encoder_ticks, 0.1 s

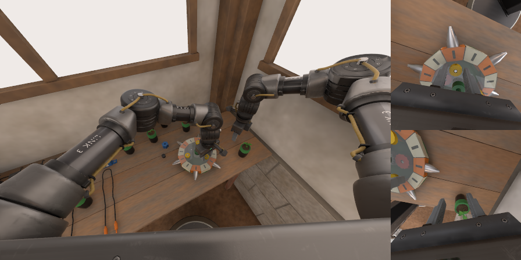R joints 98 29 -117 95 -66 4 105, 541 -242 972, 0 0 -100, 77 -63 0, 50. L joints 83 -13 -107 74 -73 -3 30, 460 -77 907, 0 0 -100, -53 85 0, 36. Torso joints 832. Base. Head -3 50. Camera 127 -4 1523, 64 -3 -77, -5 -100 0
3160,2375,716,3135,1295,2097,3247,50,2990,1899,827,2894,1220,2017,2387,36,832,0,0,2048,2017,2617

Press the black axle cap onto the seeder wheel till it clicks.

3160,2375,716,3135,1295,2097,3247,50,2989,1898,830,2893,1216,2014,2756,36,831,0,0,2048,2018,2617
